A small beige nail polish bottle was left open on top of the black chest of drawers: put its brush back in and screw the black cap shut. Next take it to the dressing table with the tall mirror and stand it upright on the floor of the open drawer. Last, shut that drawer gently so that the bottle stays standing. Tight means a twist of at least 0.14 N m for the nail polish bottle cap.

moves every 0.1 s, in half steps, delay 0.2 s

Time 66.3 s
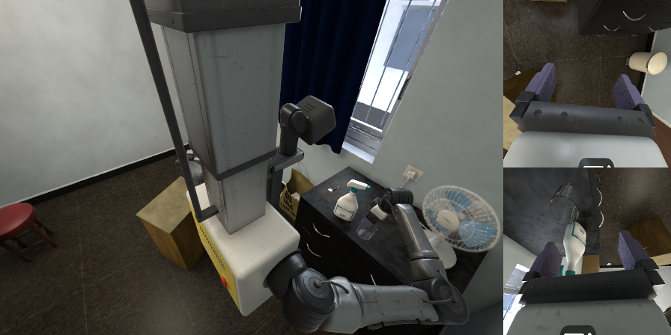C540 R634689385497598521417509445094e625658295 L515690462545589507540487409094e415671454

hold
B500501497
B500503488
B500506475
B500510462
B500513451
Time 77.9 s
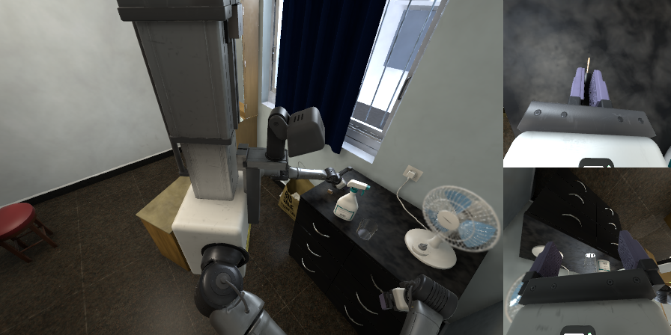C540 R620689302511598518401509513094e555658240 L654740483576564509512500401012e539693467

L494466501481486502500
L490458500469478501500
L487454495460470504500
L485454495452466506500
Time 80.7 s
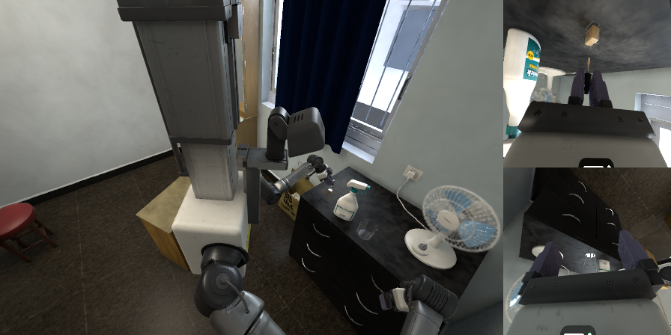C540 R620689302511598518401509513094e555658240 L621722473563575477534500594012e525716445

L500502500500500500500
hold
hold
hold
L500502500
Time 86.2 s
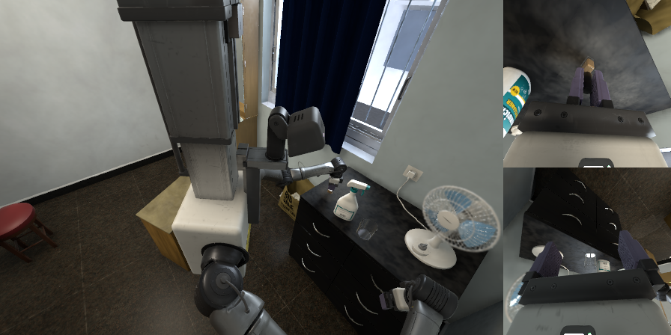C540 R620689302511598518401509513094e555658240 L623733473500600500533500594014e543696460

hold
L500502500500512500500
L500504500500536500500
L500506500500562500500
L500508500500582500500
L500508500500592500500
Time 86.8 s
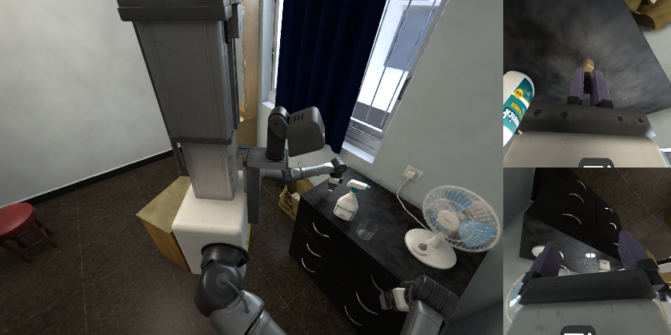C540 R620689302511598518401509513094e555658240 L623733473500600500544500590014e542696461

L498506500500596500500
L498506500500596498500
L498506500500596498500
L498506500502596500500
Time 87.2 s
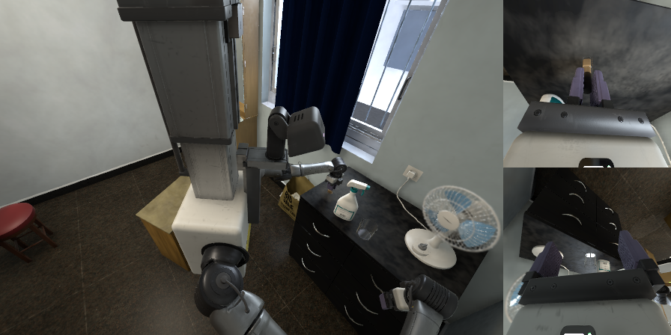C540 R620689302511598518401509513094e555658240 L623733473500600499588500548014e542692466

L498504500502596500500
L498504500500596500500
L498506500500596500500
L498506500500596500500
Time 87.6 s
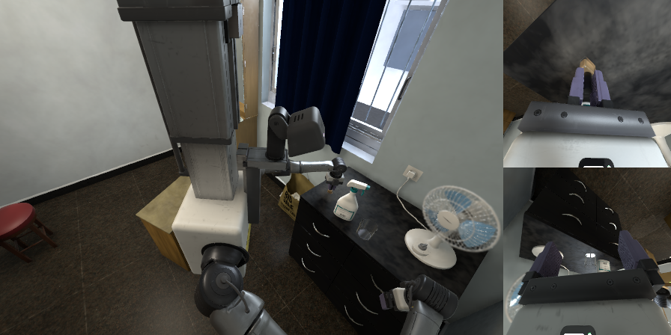C540 R620689302511598518401509513094e555658240 L623733473500600500598500481014e541688471

L498504500500594500500
L498506500500596500500
L498506500500596500500
L498504500500596500500
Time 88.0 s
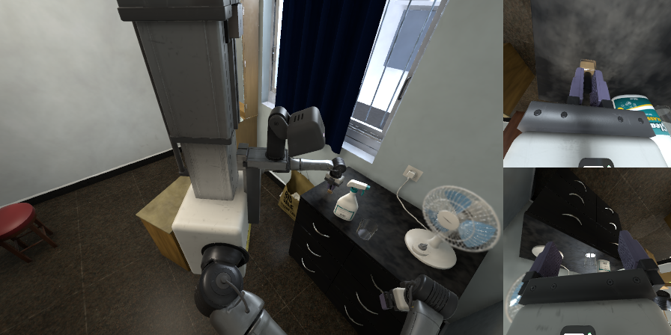C540 R620689302511598518401509513094e555658240 L623733473500600500564500424014e541684474

L498504500500596500500
L498504500500596500500
L498506500500596500500
L498504500500596500500
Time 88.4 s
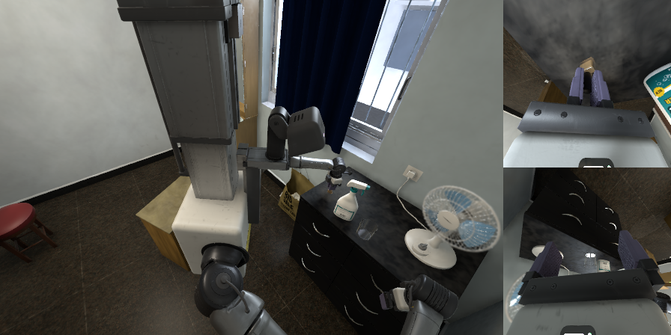C540 R620689302511598518401509513094e555658240 L623733473500600500501500400014e541680476

L498504500500596500500
L498504500500596500500
L498504500500588500500
L498506500500574500500
